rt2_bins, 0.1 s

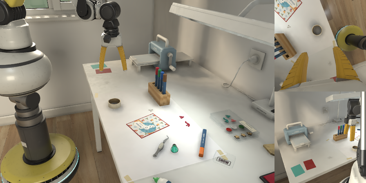R 130 -506 893, 1 1 -100, -51 86 0, 88. Camera -680 -1027 1280, 80 39 -46, 44 -90 0

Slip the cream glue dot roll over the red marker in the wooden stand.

0 116 121 117 128 128 137 53
